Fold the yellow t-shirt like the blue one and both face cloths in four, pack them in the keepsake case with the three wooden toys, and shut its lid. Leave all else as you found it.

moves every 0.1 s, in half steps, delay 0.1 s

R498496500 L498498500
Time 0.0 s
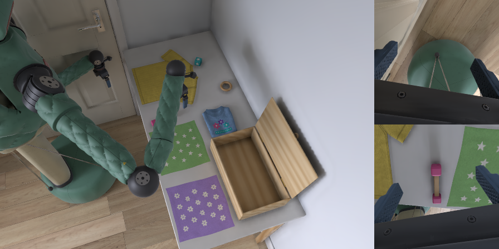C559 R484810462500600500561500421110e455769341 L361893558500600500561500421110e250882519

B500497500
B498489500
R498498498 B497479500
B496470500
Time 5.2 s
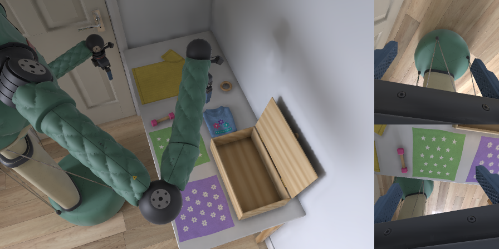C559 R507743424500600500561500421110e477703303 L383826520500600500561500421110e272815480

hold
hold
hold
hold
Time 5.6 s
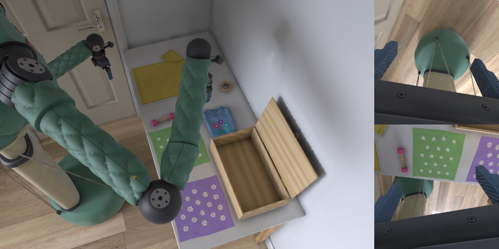C559 R507743424500600500561500421110e477702303 L383825520500600500561500421110e272814480

R490504527500506500497 L503496503500496500497e508502525
R484516555500512500494 L510496506500492500494e509502547
R483524571500514500500 L515498511500492500500e512502553
R482524574500514500496 L515498511500492500496e515500548
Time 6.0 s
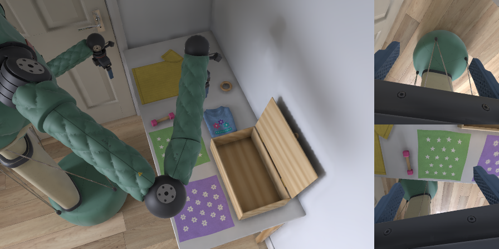C559 R505745432500600500557500418104e480707308 L385825520500600500564501423104e272814485

R478526577500516498500 L516498509500490498500e517500541
R477528581500518498497 L516496509500488498497e520500536
R478530583500520500500 L516496509500488500500e526502533
R475532590500520500497 L519496510500486500497e528502533
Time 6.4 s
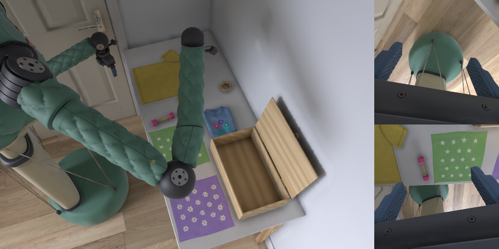C559 R501752449500600500546500411097e487719324 L389825523500600500570500429097e274814493

R474536594502522500500 L521498512500486500500e529502528
R474538596502524500497e524530591 L521496514500486498497e530500524
R474538596500524500500e525522593 L521496514500486498500e530502522
R475536598500524498497 L519498512500484500497e531502520
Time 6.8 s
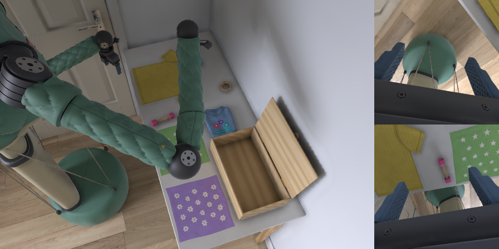C559 R497761469499600500530500405091e492729343 L394825525500600500577500436091e278814499

R474540596502524498500 L521498512500484500500e533502517
R474540596502524500497 L521498512500484498497e532502513
R472542596500526500500 L521498512500484498500e533502509
R474542596500528500496e507514595 L520498514500484500496e534502507
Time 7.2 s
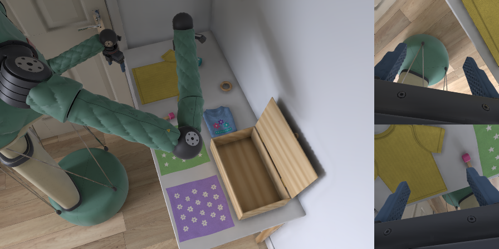C559 R492771491499600500511500401085e494738364 L399825528500600500584500446085e283814502

R476542594502528500500e506504589 L520500514500482500500e534502505
R477540591502526498497 L519500512500482500497e533502503
R473544590502528498500 L521500512500482500500e536504498
R475542588502528500497 L519498512500482498497e536502494
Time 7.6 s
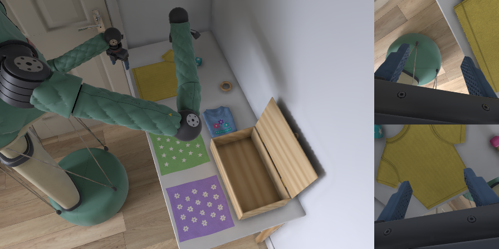C559 R487781511500600500491500400078e494742384 L404826531499600500591501458078e288815503

R476542583500528500500 L517500513500482500500
R478542583500528500497 L517502511500482500497
R479544579502528498500 L517502511500482500500
R479540570502526498500 L515500511502484500500
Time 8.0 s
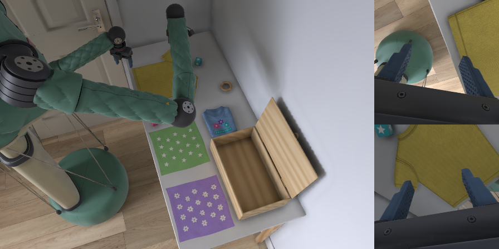C559 R482791529499600500469499405072e489749403 L409826533499600499596500471072e294815500

R485522542502516500500 L510498506
R495504513502506500500 L502498502500498498500
hold
hold
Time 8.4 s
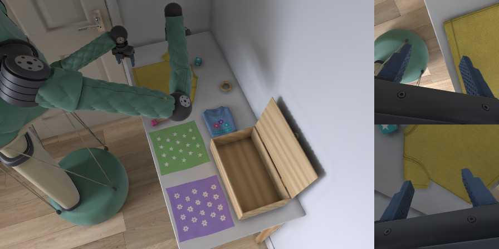C559 R480796537500600500460500409072e485752411 L411827535500600500597500476072e298816499

hold
hold
L498496500
R496494499
R496494499
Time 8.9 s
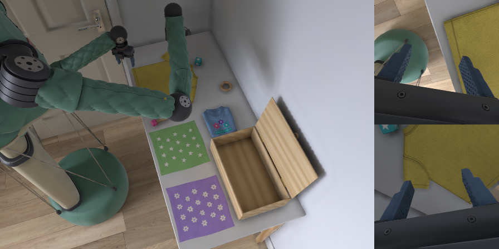C559 R480795537500600501460500408072e485752411 L411827535500600500597500476072e297816499

hold
hold
R490516529500512500497 L503500503500492500497
R484536557500524500500e467526565 L510502508500484500500
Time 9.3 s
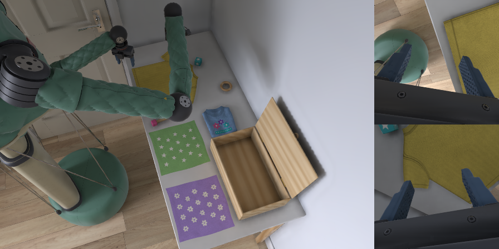C559 R480795538500600501459501409072e485752411 L411826535500600500597500477072e297816499

R480544566498528498500e461528572 L515502513500482500500
R481540562500528498493e463522566 L513502513500482500493
R484538557502528498500e464518559 L512504508500482500500
R484536549502526500497e464518557 L510502506502484500497
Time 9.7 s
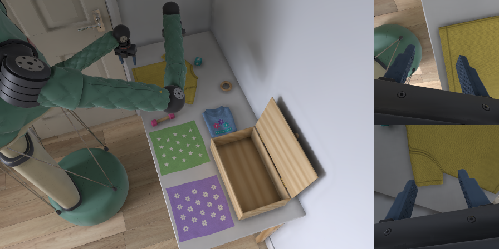C559 R476805552500600500440500420062e478757424 L414828537500600499600500491062e302816496

R483534545502526500500 L510502506502484500500
R485534542502526500497 L510502508500484500497
R488534539500524500500 L508502508500484500500
R490534537500524498497 L508502506500484500497
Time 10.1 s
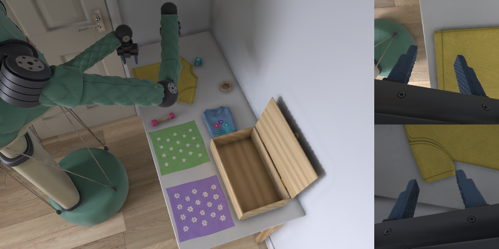C559 R473814562500600500426500433056e471761434 L416829539500600500600500503056e306816493

R487532534502524498500 L507504505500486500500
R488530529502524500497 L508504506500486500497
R489528525500522500500 L505504505502486500500
R491526523500520500496 L505502503502488500496
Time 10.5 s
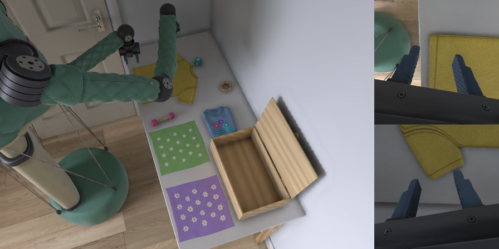C559 R472822569500600500415500448050e465763442 L418830541500600499599500514050e310816490

R492526518502520500500 L505502503500488500500
R493522516502518500497 L503502503500488500497
R493520514500516500500 L503504503500488500500
R494518512500516498497 L503502503500490500497
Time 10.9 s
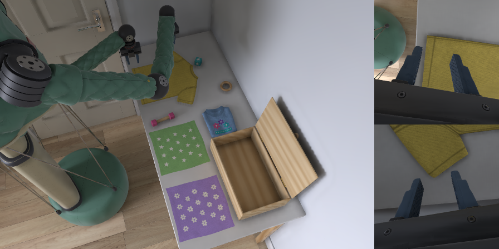C559 R470827573500600500409500459043e460765447 L419831542500600500597500522043e312816488

R494518510500514498500e475508524 L502502502502492500500
R494514508500512500500 L500500500502492500500
R497508503500508500500 L500500500
hold
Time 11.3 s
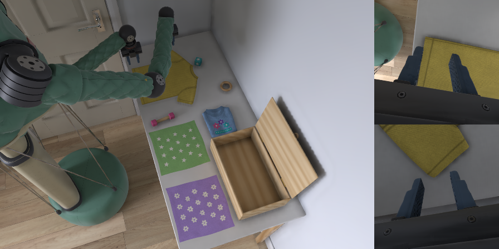C559 R469832576500600500405500470040e456767450 L420832543500600500596500530040e313816486

hold
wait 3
R499494496 L499496496
hold
L499496496
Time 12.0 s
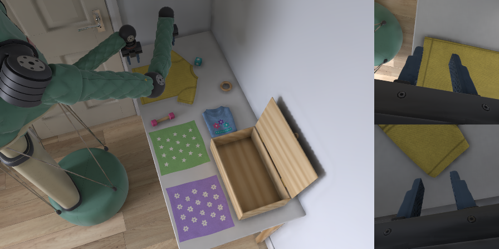C559 R469832576500600500405500470040e456767451 L420832543500600500596500530040e314816486

hold
hold
R500504498 L500504498
R500512498 L500512498
R499516496502500500500 L500516498
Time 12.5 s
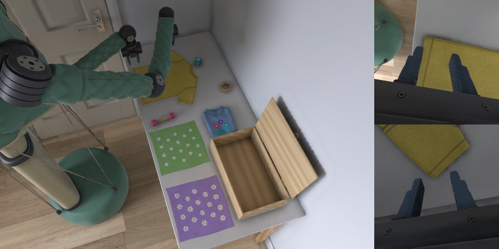C559 R469832576500600500405500470040e456767451 L420833543500600500596500530040e314816486

R499518496 L500518498500500498500
R499520496 L500520498
R499522496 L502522498
R499522496 L502524498
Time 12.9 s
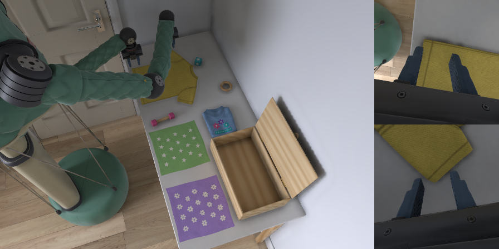C559 R469837576500600500405500470040e455768450 L420837542500600500596500530040e312816484

R499522496 L502522498e502498508
R499520496 L500520498e502498510
R499520496 L500520498e506498507
R500516498 L499518496e507500505
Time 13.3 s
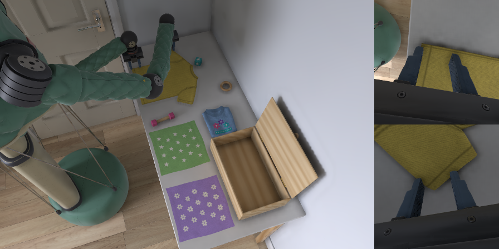C559 R469843575500600500405500470040e453769451 L420843542500600500595500530040e311816485

R500512498 L501512496
R499506496 L500506498
L500500498
hold
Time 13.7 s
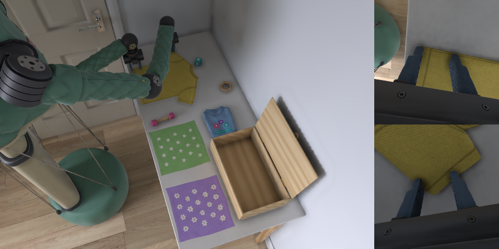C559 R469846575500600500405500470040e453770451 L421846542500600500596500530040e311816484

hold
R500500498500500500495 L502500498500500500495
R497502497500500500490 L502502498500500500490
L502502500
R497500497500500500495 L502502500500500500495
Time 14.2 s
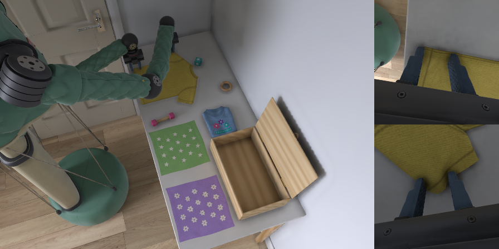C559 R469846575500600500405500470030e452770451 L421846542500600500595500530030e311816484

R495502497 L504502499
R495502495500500500495 L504502499500500500495
L504502499
R497500497500500500495 L502500500500500498495
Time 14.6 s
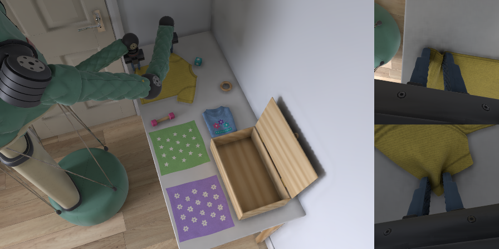C559 R468846575500600500405500470020e452770451 L421846542500600499595500530020e312816485

R495500495 L502500502
R495502495500500500495 L502502502502500500495
L504502499
R497500497500500500495 L502500500500500500495
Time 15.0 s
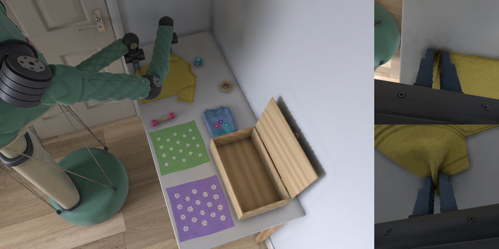C559 R468846575500600500405500470009e452770451 L422846543500600499596500530011e312816485

R495500495500500500495 L504502499500500500495
hold
R495502497 L500502500
hold
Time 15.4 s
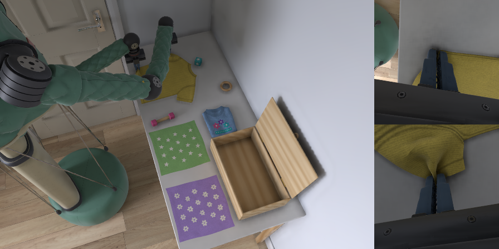C559 R467846575500600500405500470004e452771450 L423846543500600499595500530004e313816485

R497500497500500500490
hold
hold
R499482496511500504500 L500490498509500502500
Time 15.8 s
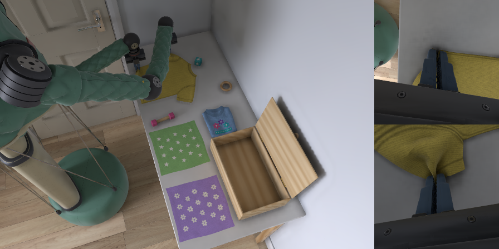C559 R467846575500600500405500470003e452771450 L423846543500600499596500530004e313816485

R499464494520500506500 L500480498517500504500
R502454489524500507500e513520450 L501476496524500505500
R501452487526500508500 L501476494524500507500
R502456483526500508500 L500476492522500507500
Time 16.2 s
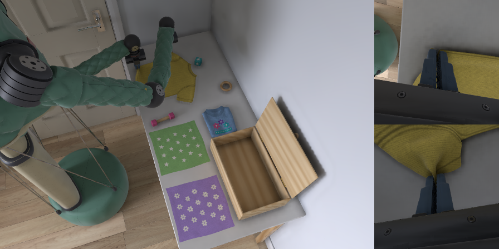C559 R467839574496599514405500470003e455774442 L423842543497599512595499530004e312816486

R504458483525500509500 L502478491520500506500
R505462478525500509500 L502480491522498505500
R507464476524500507500 L500480490522498507500
R506466474524500507500 L501482487520500508500e506496519
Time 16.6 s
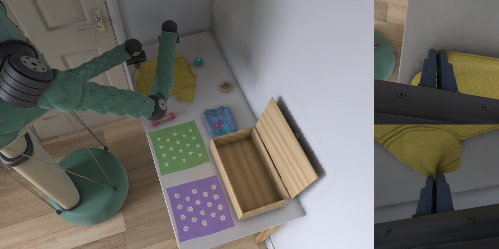C559 R469830569490594533405500470003e458778428 L424838541492596528595499530004e311816487

R506468472525500509500 L503484487520500508500
R508470470525500509500 L501486487522500505500
R509474467524500507500 L503486485522500505500
R509478465524500507500 L503486485520500508500e516500488
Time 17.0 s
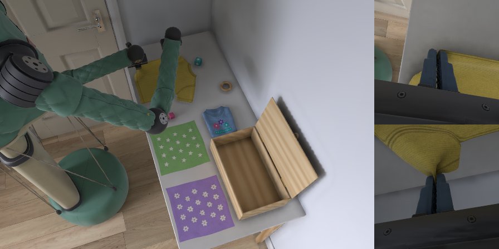C559 R470824563485586549405500470003e459782413 L424835538487589543595499530004e311816490

R509480465524500507500 L503488485520500508500e521500465
R508484463524500507500 L502492483520500506500e521500454
R510486461525500509500 L502494483522500505500e520498451
R510490461525500509500 L503494485522500505500e520496452
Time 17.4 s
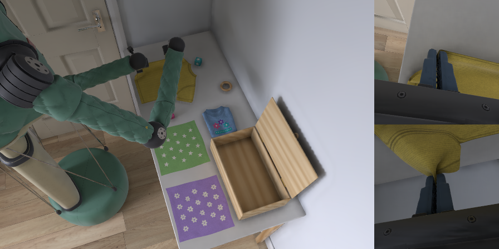C559 R473820555481575564405500470003e458786398 L425833535482581556595500530004e313816483

R508494461524500507500 L503494485522500507500e520496452
R508500461524500507500 L502498483522500507500e519496455
R509500465522500507500 L503500485520500506500e513496477
R505500478515500505500 L502498491
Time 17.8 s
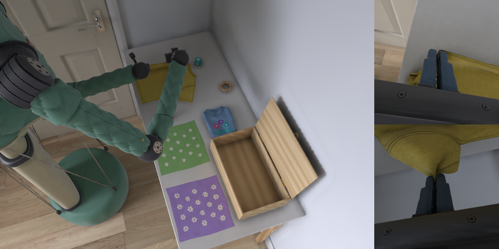C559 R475820547477563575405500470003e454789385 L427833531479571567595500530004e315815472

L500498498504500501500
hold
hold
hold
